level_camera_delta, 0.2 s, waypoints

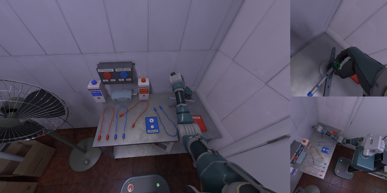R 298 577 518, 0 100 -1, 99 0 15, 22, tips 15 28 125, 25 64 126, 6 65 126, -10 40 66, -22 39 59. Base. Camera 679, 0 74 67, 100 0 0

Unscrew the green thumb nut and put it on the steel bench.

R501501499500444500482t501510497i499496498m500494497r500500497l501501497 B500500500
